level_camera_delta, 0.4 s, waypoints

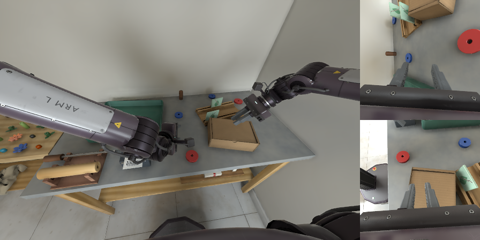R 250 384 382, -65 76 -3, -6 -1 100, 20. L -9 412 333, 30 60 74, -4 78 -62, 48. Base. Camera 553, 0 71 71, 100 0 0

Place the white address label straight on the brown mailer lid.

R500499499500500500500 L500500499500500500500 B402552592
